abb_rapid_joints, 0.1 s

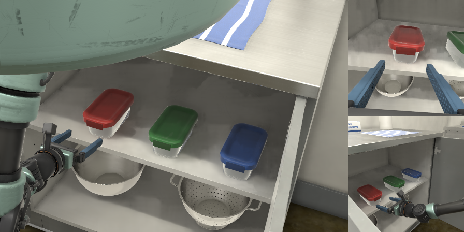R joints 0 -30 -25 92 60 27 116, 390 145 579, 96 2 -28, 2 -100 0, 80. Torso joints 456. Camera -431 -406 1376, 76 28 -59, 38 -93 5
MoveAbsJ [0.0,-30.4,-24.9,91.7,60.4,26.5,115.5], vmax, fine, tool0;
g_MoveTo 80.0;
Set_torso [455.7];

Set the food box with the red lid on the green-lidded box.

MoveAbsJ [0.2,-29.3,-25.1,90.5,60.5,26.6,115.7], vmax, fine, tool0;
